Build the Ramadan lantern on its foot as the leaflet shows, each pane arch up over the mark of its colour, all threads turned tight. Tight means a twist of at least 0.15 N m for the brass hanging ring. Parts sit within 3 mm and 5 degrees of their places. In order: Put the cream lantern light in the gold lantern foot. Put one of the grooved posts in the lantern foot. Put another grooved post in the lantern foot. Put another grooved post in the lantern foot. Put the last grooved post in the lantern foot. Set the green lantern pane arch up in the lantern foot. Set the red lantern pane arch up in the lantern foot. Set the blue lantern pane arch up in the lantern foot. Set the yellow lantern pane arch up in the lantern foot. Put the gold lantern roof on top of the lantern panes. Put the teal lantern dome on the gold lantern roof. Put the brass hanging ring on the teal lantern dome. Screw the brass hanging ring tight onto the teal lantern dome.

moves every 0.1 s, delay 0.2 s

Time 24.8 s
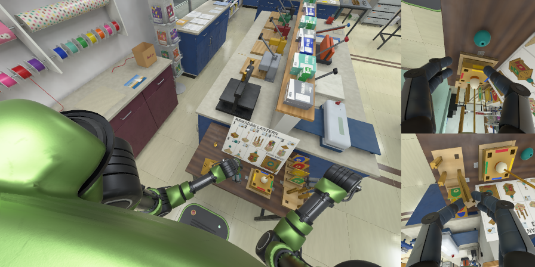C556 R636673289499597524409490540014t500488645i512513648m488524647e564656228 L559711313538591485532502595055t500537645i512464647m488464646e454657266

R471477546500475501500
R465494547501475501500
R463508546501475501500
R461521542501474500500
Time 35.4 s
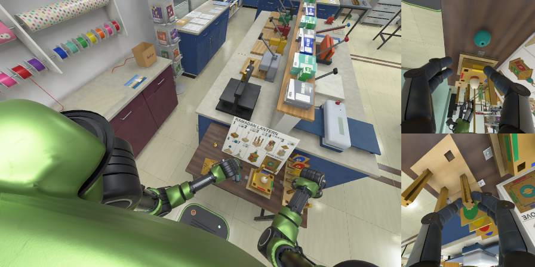C556 R643714292510597522437489577015t500486646i512513647m488524647e566656231 L559711313538591485532502595055t500537645i512464647m488464646e454657266

Rt500508497
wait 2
R499491499
R498481500
R495470503
R489464508
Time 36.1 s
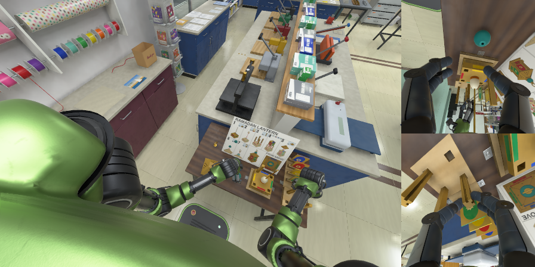C556 R643714292510597522437489577014t500487646i512513648m488524647e566656231 L559711313538591485532502595055t500537645i512464647m488464646e454657266

R479463518
R468466528
R460472537
R456478540
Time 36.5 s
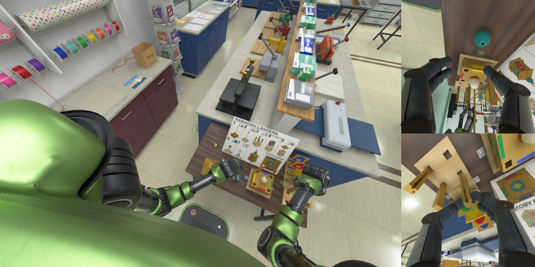C556 R640703295511597522437489577014t500487646i512513648m488524647e566656232 L559711313538591485532502595055t500537645i512464647m488464646e454657266

R456486539
R459492536
R468499528
R477504519
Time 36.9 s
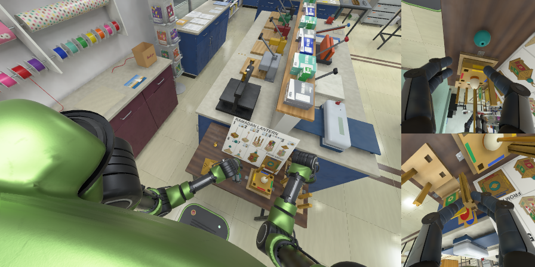C556 R627696307511597522437490577014t500487646i512513648m488524647e565655236 L559711313538591485532502595055t500537645i512464647m488464646e455657266

R487504510
hold
R498500501
hold
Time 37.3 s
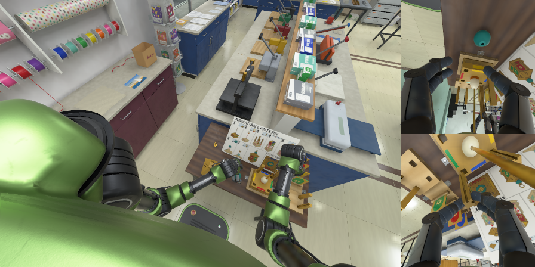C556 R619696315511597522437490577014t500487646i512513648m488524647e565654239 L559711313538591485532502595055t500537645i512464647m488464646e455657266

hold
R499502499501500501500
R499504498501500502500
R499505497502499503500
R499505497
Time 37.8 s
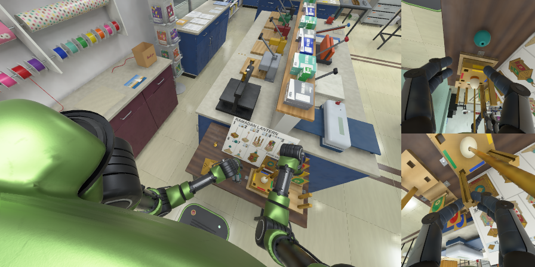C556 R618697315510597522437489577014t500487646i512513648m488524647e564654240 L559711313538591485532502595055t500537645i512464647m488464646e454657266

hold
hold
hold
hold
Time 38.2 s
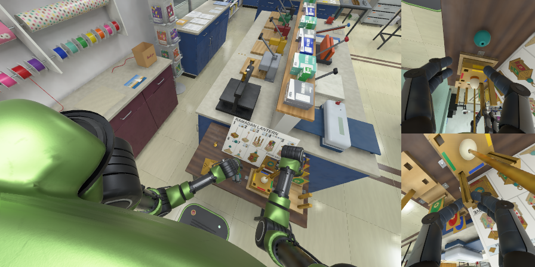C556 R618698315507597524437486576014t500487646i512513648m488524647e564655239 L559711313538591485532502595055t500537645i512464647m488464646e454657266

hold
R499500499500501501500
R499501499
R499502499
R499502499500500500500
R499502499
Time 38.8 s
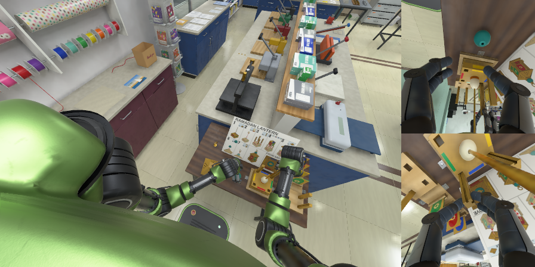C556 R618699315507597524438486577014t500487646i512513648m488524647e564655239 L559711313538591485532502595055t500537645i512464647m488464646e454657266

R499503499
R499505499
R499506499
R499507499
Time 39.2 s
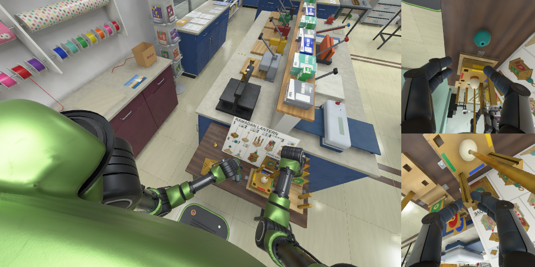C556 R618700315507597524437486577014t500487646i512513648m488524647e564655238 L559711313538591485532502595055t500537645i512464647m488464646e454657266

R499507499
R499507499
R499507499
R499506499
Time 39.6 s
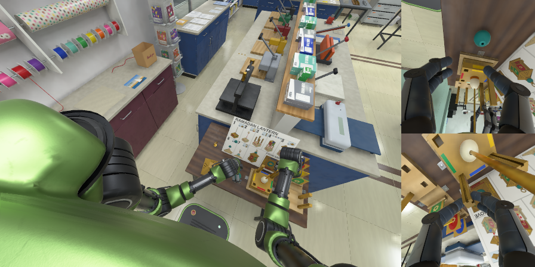C556 R618702315507597524437486577014t500487646i512513648m488524647e564655238 L559711313538591485532502595055t500537645i512464647m488464646e454657266

R499505499
hold
hold
hold
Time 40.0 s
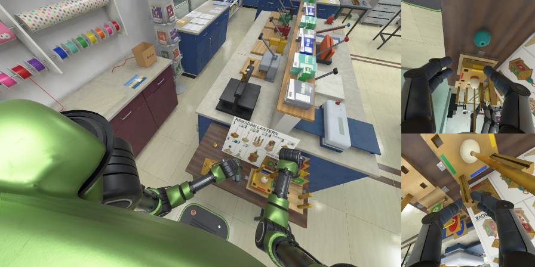C556 R618705315507597524437486577014t500487646i512513648m488524647e564655238 L559711313538591485532502595055t500537645i512464647m488464646e454657266

Rt500501500i500499500
R499499500t500499500i500499500
R499491500t500498500i500501500m500502500
R500481499500499500500t500497500i500502500m500503500
R508474493499494500500t500497500i500504499m500505500
